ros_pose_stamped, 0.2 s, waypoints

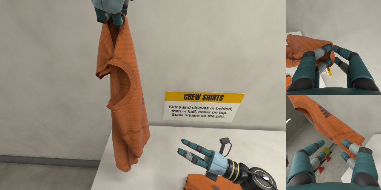R 449 -126 1260, 43 90 11, 65 -23 -72, 40, tips 19 -29 131, 19 28 131, -19 28 131, -19 -28 131. L 546 95 1667, 90 12 -42, 44 -28 86, 0, tips 17 4 130, 19 -11 131, -19 -8 130, -19 7 130. Base. Head 3 32. Camera 143 3 1663, 85 4 -53, 5 -100 0
right_pose: {position: {x: 0.4492, y: -0.1257, z: 1.2599}, orientation: {x: -0.660, y: -0.103, z: -0.423, w: 0.613}}
right_gripper: {position: 0.0403}
right_thumb: {thumb_x: 0.0187, thumb_y: -0.0286, thumb_z: 0.1306}
right_index: {index_x: 0.0186, index_y: 0.0279, index_z: 0.1312}
right_middle: {middle_x: -0.0186, middle_y: 0.0278, middle_z: 0.1310}
right_ring: {ring_x: -0.0186, ring_y: -0.0276, ring_z: 0.1307}
left_pose: {position: {x: 0.5456, y: 0.0950, z: 1.6674}, orientation: {x: 0.654, y: 0.531, z: 0.458, w: 0.282}}
left_gripper: {position: 0.0000}
left_thumb: {thumb_x: 0.0171, thumb_y: 0.0037, thumb_z: 0.1304}
left_index: {index_x: 0.0186, index_y: -0.0113, index_z: 0.1313}
left_middle: {middle_x: -0.0186, middle_y: -0.0081, middle_z: 0.1305}
left_ring: {ring_x: -0.0186, ring_y: 0.0071, ring_z: 0.1300}
base: {forward: 0.0000, left: 0.0000, turn_left: 0.000}
head: {pan: 0.052, tilt: 0.551}

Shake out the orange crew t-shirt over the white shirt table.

right_pose: {position: {x: 0.4490, y: -0.1238, z: 1.2601}, orientation: {x: -0.673, y: -0.014, z: -0.381, w: 0.634}}
right_thumb: {thumb_x: 0.0187, thumb_y: -0.0291, thumb_z: 0.1307}
right_index: {index_x: 0.0186, index_y: 0.0276, index_z: 0.1312}
right_middle: {middle_x: -0.0186, middle_y: 0.0281, middle_z: 0.1311}
right_ring: {ring_x: -0.0186, ring_y: -0.0280, ring_z: 0.1308}
left_pose: {position: {x: 0.5535, y: 0.0936, z: 1.6691}, orientation: {x: 0.658, y: 0.513, z: 0.482, w: 0.267}}
left_thumb: {thumb_x: 0.0185, thumb_y: -0.0249, thumb_z: 0.1084}
left_index: {index_x: 0.0186, index_y: 0.0321, index_z: 0.0954}
left_middle: {middle_x: -0.0186, middle_y: 0.0329, middle_z: 0.0963}
left_ring: {ring_x: -0.0186, ring_y: -0.0328, ring_z: 0.0964}
base: {forward: 0.0000, left: 0.0001, turn_left: 0.000}
head: {pan: 0.052, tilt: 0.554}
